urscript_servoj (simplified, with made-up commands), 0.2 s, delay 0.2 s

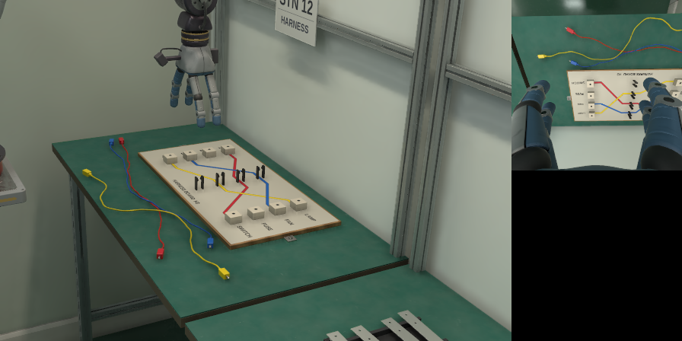R joints 4 23 113 0 44 -94, 702 -32 291, 0 0 -100, 0 100 0, 126, tips 18 -74 147, 18 74 147, -18 74 147, -18 -74 147. Torso joints 532. Base. Camera 58 -1463 817, 45 80 -39, 88 -48 4
servoj([0.0644, 0.4083, 1.9679, -0.0012, 0.7654, -1.6343])
rq_move(0)
set_thumb([0.018, -0.074, 0.147])
set_index([0.018, 0.074, 0.147])
set_middle([-0.018, 0.074, 0.147])
set_ring([-0.018, -0.074, 0.147])
set_torso([0.532])
set_base([0.000, 0.000, 0.0000])

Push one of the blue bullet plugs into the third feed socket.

servoj([0.0653, 0.4087, 1.9676, 0.0001, 0.7655, -1.6362])
set_base([0.001, 0.077, 0.0019])
